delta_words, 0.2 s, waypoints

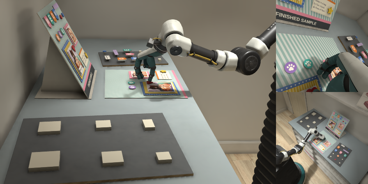R 46 474 1274, 0 100 -1, -76 1 65, 31, tips 15 24 124, 24 70 126, 6 70 125, -10 40 66, -21 39 59. Base. Camera 506, 1 39 92, 100 -4 0

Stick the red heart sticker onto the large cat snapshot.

R up 13 away 13 ccw 2 open 8t501495500i500503500m500504500r500500499l500500500 B500500500
